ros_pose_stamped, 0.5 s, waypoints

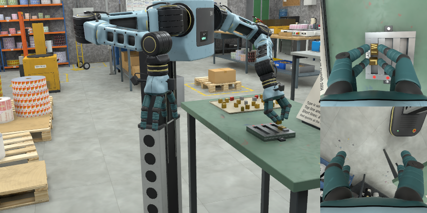R 151 -482 1071, 0 0 -100, 0 100 0, 112, tips 19 -66 131, 19 66 131, -19 66 131, -19 -66 131. L 394 120 931, 37 -24 -90, -73 -67 -12, 15, tips 19 16 131, 19 -16 131, -19 -17 131, -19 16 131. Base. Camera 627 -1361 1369, -46 85 -25, 88 46 -4
right_pose: {position: {x: 0.1510, y: -0.4817, z: 1.0705}, orientation: {x: 0.000, y: -1.000, z: 0.000, w: 0.001}}
right_gripper: {position: 0.1117}
right_thumb: {thumb_x: 0.0186, thumb_y: -0.0659, thumb_z: 0.1311}
right_index: {index_x: 0.0186, index_y: 0.0658, index_z: 0.1312}
right_middle: {middle_x: -0.0186, middle_y: 0.0657, middle_z: 0.1312}
right_ring: {ring_x: -0.0186, ring_y: -0.0658, ring_z: 0.1312}
left_pose: {position: {x: 0.3945, y: 0.1204, z: 0.9312}, orientation: {x: 0.886, y: -0.406, z: 0.221, w: 0.032}}
left_gripper: {position: 0.0150}
left_thumb: {thumb_x: 0.0186, thumb_y: 0.0155, thumb_z: 0.1308}
left_index: {index_x: 0.0186, index_y: -0.0157, index_z: 0.1309}
left_middle: {middle_x: -0.0186, middle_y: -0.0165, middle_z: 0.1315}
left_ring: {ring_x: -0.0186, ring_y: 0.0161, ring_z: 0.1315}
base: {forward: 0.0000, left: 0.0000, turn_left: 0.000}

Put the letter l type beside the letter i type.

right_pose: {position: {x: 0.1509, y: -0.4816, z: 1.0705}, orientation: {x: 0.000, y: -1.000, z: 0.001, w: 0.001}}
right_thumb: {thumb_x: 0.0186, thumb_y: -0.0658, thumb_z: 0.1312}
right_index: {index_x: 0.0186, index_y: 0.0657, index_z: 0.1312}
right_ring: {ring_x: -0.0186, ring_y: -0.0657, ring_z: 0.1312}
left_pose: {position: {x: 0.3952, y: 0.1199, z: 0.9172}, orientation: {x: 0.882, y: -0.415, z: 0.220, w: 0.035}}
left_gripper: {position: 0.0152}
left_thumb: {thumb_x: 0.0186, thumb_y: 0.0157, thumb_z: 0.1309}
left_middle: {middle_x: -0.0186, middle_y: -0.0054, middle_z: 0.1274}
left_ring: {ring_x: -0.0186, ring_y: 0.0062, ring_z: 0.1276}
base: {forward: -0.0001, left: -0.0001, turn_left: 0.000}
